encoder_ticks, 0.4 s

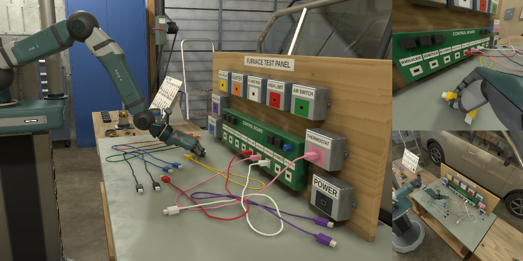R joints -71 57 97 -31 59, 244 657 14, -33 63 -70, 88 47 0, 5, tips 16 32 124, 16 61 126, 6 44 65. Torso joints 658. Base. Camera 1357 272 395, -92 31 -24, 32 95 0
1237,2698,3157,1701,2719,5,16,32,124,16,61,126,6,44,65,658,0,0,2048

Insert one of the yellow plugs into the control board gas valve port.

1237,2797,3170,1403,2911,0,16,39,122,17,54,124,6,45,66,658,0,0,2048
